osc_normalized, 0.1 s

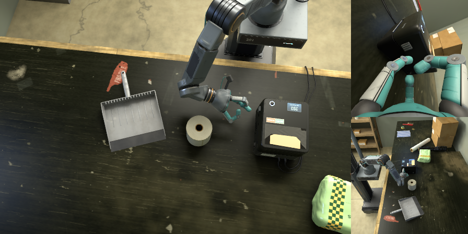R 550 -52 114, 14 96 -26, 86 2 52, 9, tips 0 0 147, 16 9 109, -17 10 109. Camera 987 -227 1226, -31 -9 -95, -14 99 -5

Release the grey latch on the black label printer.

[0.000, 0.000, 0.000, 0.000, 0.000, 0.000, 0.86, 0.000, 0.000, 0.000, 0.000, 0.000, 0.000, 0.000, 0.000, 0.000]
